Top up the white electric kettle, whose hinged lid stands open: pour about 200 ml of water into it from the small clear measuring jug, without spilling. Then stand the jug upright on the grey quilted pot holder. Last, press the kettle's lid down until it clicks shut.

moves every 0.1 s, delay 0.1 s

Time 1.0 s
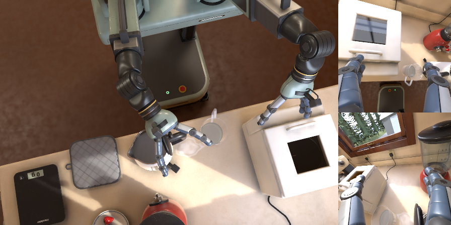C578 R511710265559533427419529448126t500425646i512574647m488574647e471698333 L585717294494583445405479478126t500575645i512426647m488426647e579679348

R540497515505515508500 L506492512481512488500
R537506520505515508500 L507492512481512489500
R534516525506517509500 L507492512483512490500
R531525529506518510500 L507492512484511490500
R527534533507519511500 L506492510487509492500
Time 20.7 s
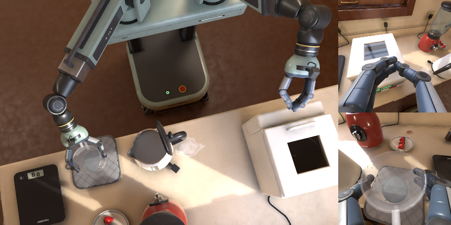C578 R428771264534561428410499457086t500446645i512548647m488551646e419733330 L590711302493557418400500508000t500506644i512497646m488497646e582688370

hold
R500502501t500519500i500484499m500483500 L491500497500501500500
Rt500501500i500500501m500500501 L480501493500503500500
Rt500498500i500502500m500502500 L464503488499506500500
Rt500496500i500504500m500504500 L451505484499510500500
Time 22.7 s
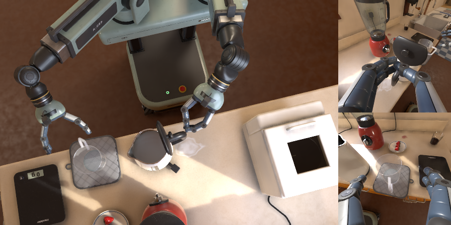C578 R415749281534562429410500457125t500428645i512571647m488571647e409715344 L513725288450553431419500559000t500506644i512497646m488497646e543701353

L467500483504500498500
L464497482506500496500
L460496481507500495500
L457500480508500494500
L456505480508500494500
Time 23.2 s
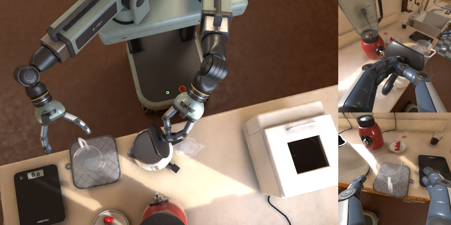C578 R415749281534562429410500457125t500428645i512571647m488571647e409715344 L499727282452558435419500559000t500506644i512497646m488497646e531699345

L459513482509500494500
L463519484508500494500
L471521488507500494500
L479521491506500495500
L488517495
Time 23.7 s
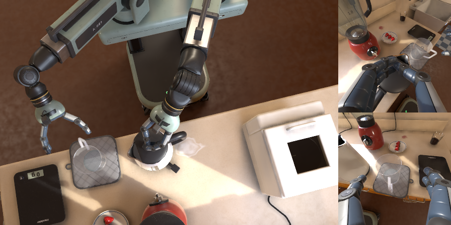C578 R415749281534562429410500457125t500428645i512571647m488571647e409715344 L485731275457568441419500559000t500506644i512497646m488497646e516697334

L494514497
L498509499
hold
hold
R500500499
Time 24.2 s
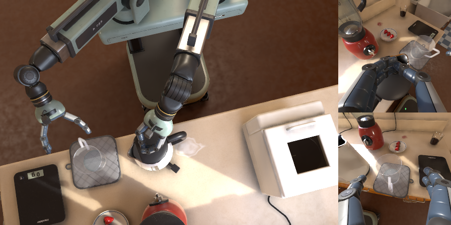C578 R415749281534562429410500457125t500428645i512571647m488571647e409715344 L481736274459571443419501559000t500506644i512497646m488498645e513699331

hold
hold
hold
hold
R501499498
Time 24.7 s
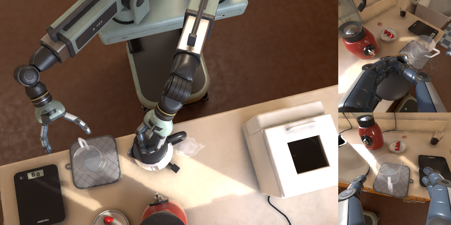C578 R415749281534562429410500457125t500428645i512571647m488571647e409715344 L481736274459571443419501559000t500506644i512497646m488498645e513699331

hold
hold
hold
hold
L501494503t500505503i500495502m500495503
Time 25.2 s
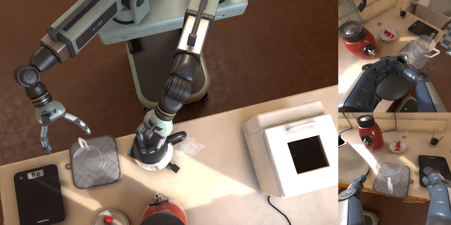C578 R415749281534562429410500457125t500428645i512571647m488571647e409715344 L481736274459571443419501559000t500506644i512497646m488498645e513699331

L504482507500500501500t500530508i500469507m500469508
L512466517498500502500t500554506i500446505m500441505
L522453528496500503500t500557499i500444500m500445501
L529453539496500503500t500539494i500456493m500457493
L532459542497500503500t500522494i500476494
